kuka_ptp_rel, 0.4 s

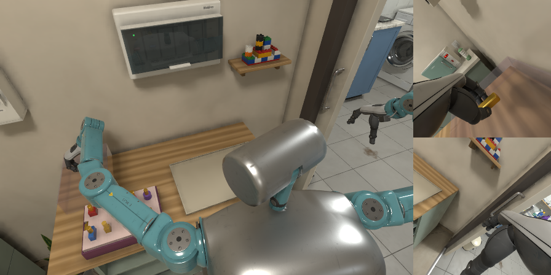R joints 134 96 -74 115 94 -97 20, 398 -463 256, 0 0 -100, 100 0 0, 96, tips 15 -12 123, 21 106 124, 4 106 125. L joints 108 50 -86 44 50 -96 88, 595 620 103, 0 0 -100, 15 -99 0, 11, tips 15 -35 123, 24 -60 125, 6 -61 124. Torso joints 178. Base. Camera -146 208 826, 74 -12 -66, -19 -98 -3

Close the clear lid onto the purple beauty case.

R: PTP_REL {A1 0.10, A2 -0.05, A3 0.13, A4 -0.07, A5 0.06, A6 -0.16, A7 -0.01}
L: PTP_REL {A1 4.58, A2 -0.93, A3 -4.14, A4 -1.60, A5 2.29, A6 -0.89, A7 -1.49}
L: GRIP(0.0)
